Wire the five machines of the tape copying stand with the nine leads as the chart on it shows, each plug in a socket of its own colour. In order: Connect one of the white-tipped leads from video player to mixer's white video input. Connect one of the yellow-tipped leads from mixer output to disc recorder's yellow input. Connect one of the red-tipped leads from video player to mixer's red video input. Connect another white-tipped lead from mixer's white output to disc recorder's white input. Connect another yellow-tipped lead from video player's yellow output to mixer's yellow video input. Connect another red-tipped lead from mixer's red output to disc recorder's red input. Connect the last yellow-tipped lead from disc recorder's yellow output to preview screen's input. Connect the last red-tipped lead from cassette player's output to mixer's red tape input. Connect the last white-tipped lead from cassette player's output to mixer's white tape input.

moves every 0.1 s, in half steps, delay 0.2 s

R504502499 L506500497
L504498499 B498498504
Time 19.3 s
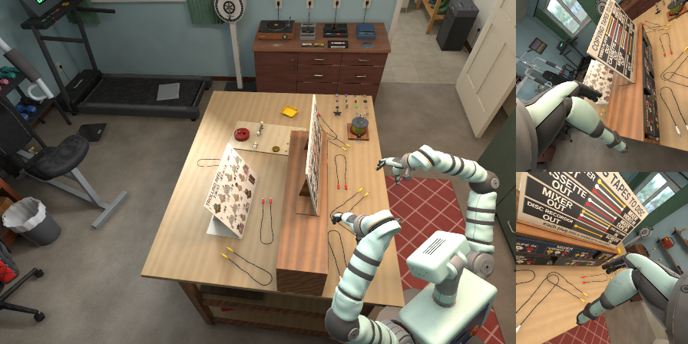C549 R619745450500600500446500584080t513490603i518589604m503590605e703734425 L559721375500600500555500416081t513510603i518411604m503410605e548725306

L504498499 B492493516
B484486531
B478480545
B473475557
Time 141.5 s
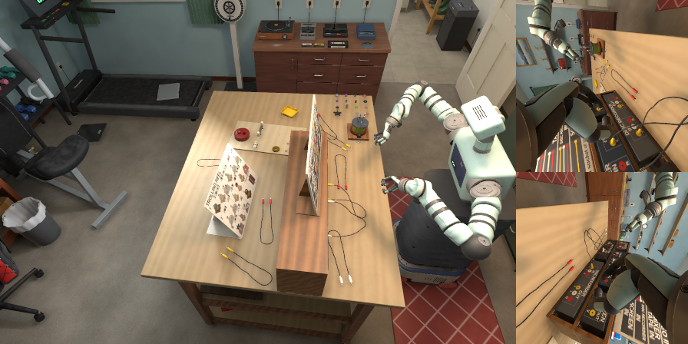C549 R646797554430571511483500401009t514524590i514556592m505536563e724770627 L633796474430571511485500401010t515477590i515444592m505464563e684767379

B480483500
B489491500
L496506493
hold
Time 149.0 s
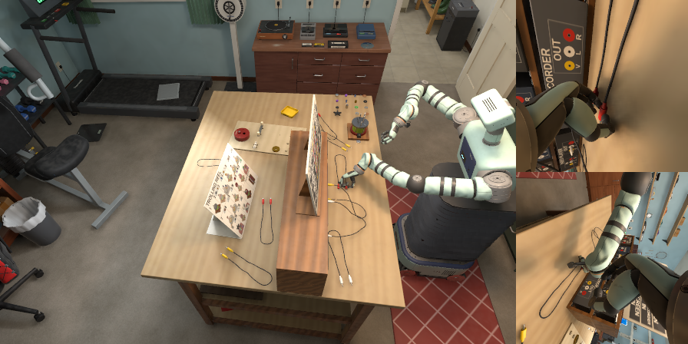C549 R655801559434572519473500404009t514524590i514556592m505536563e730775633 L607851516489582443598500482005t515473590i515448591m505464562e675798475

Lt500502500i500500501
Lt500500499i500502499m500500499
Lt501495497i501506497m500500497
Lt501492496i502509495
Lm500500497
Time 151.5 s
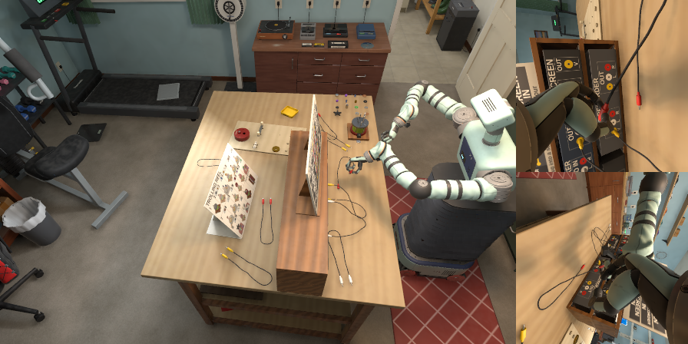C549 R655801559434572519473500404009t514524590i514556592m505536563e730775633 L609820519457574448578500437002t515471590i516451592m505463553e668783457

L510456507491534508500
L510454507493534510500t501495498i501505498
L510454507493532510500t501496498i501504498
L510454507494530511500e502470479
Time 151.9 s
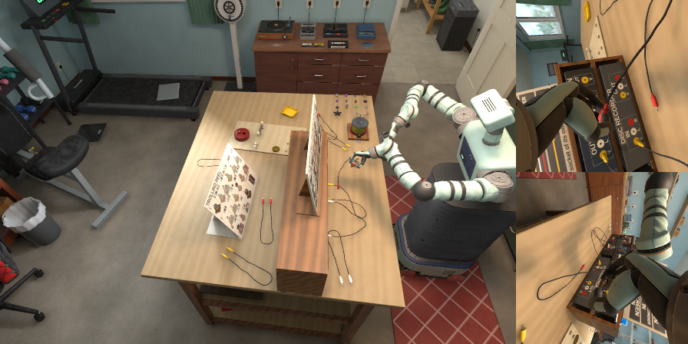C549 R655801559434572519473500404009t514524590i514556592m505536563e730775633 L610809522440567456559500419002t515472591i515451592m505463553e668778451

L510450507494528514500t500496498
L510444507491524520500
L511440509490520524500
R501502499 L511434509490516527500
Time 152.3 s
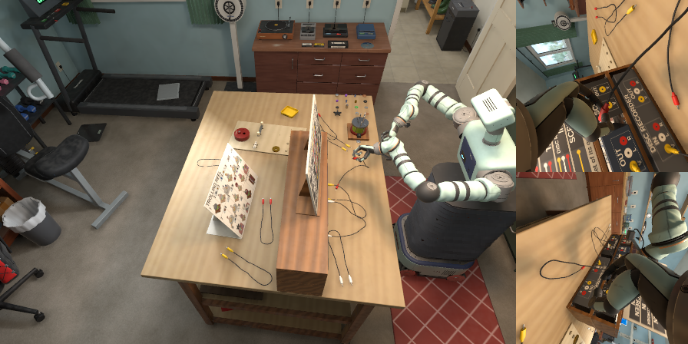C549 R655801559434572519473500404009t514524590i514556592m505536563e730775633 L612797524425558468539500408002t515472590i516451592m505463553e668772445

L510432507491514531500
L510430507491514534500
L510430507490514532500
L510430507493512532500e506468494
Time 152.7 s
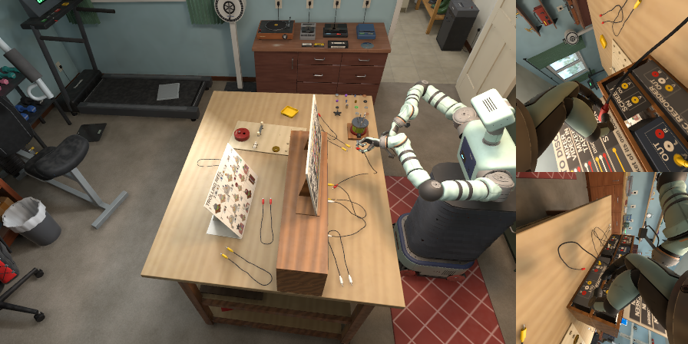C549 R655801559434572519473500404009t514524590i514556592m505536563e730775633 L613782527411537475527500404002t515472590i516451592m505463553e669767443

L510430507495512532500
L510430507495514532500
L511430506495514532500
L511428506495510530500t500495498i500505498
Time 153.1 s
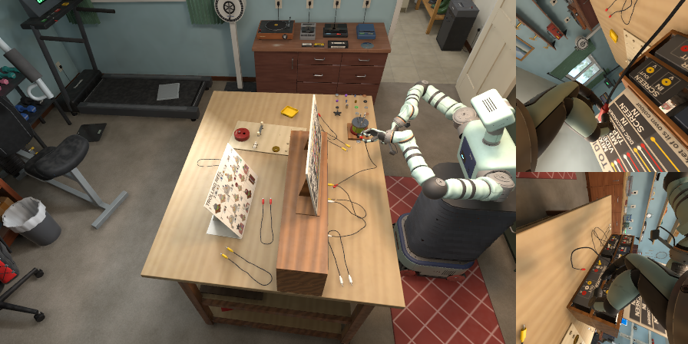C549 R655801559434572519473500404009t514524590i514556592m505536563e730775633 L615765529402513483517500401002t515472590i516451592m505463553e670761441

L510426504495508527500t500496498i500504498
L510422504498508524500e510464499
L510418504500506520500t501495498
L508416503500504517500t501496498
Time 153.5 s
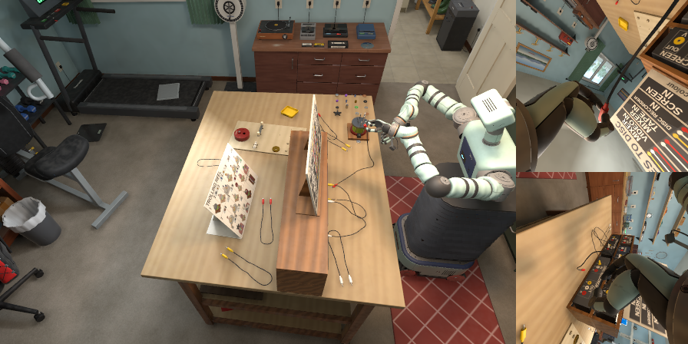C549 R655801559434572519473500404009t514524590i514556592m505536563e730775633 L616747531401491491509499400002t515472590i515451592m505463553e671757440

L508418503498504516500
L510424502498504513500t500496498
L508430500500502511500t500495497i501505497
L504440499t500496498i501504498e514466509
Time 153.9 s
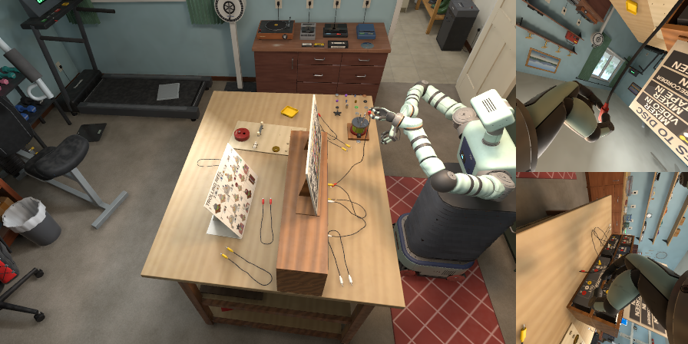C549 R655801559434572519473500404009t514524590i514556592m505536563e730775633 L618728533403478494506499400002t515472590i515451592m505463553e673749441

L503452497t500495498i501505498e514466511
L503456497t500496498i501504498e513472510
L503458497e513474510
L503466497
